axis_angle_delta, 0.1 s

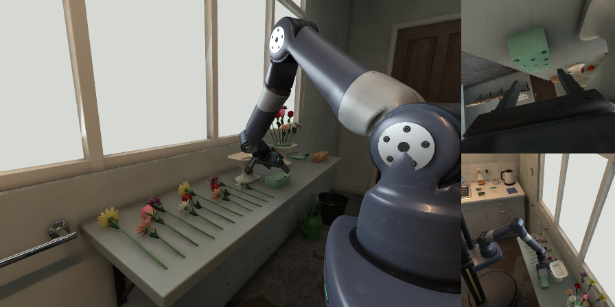R 353 -506 75, -33 -73 -60, 91 -40 -1, 78. Base. Camera 205 390 324, 36 -91 -21, -93 -37 0

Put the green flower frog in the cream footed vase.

position: 0.0 -0.7 -2.2; rotation: -0.57 0.07 0.82 0.1
base: 0.0 0.0 0.0
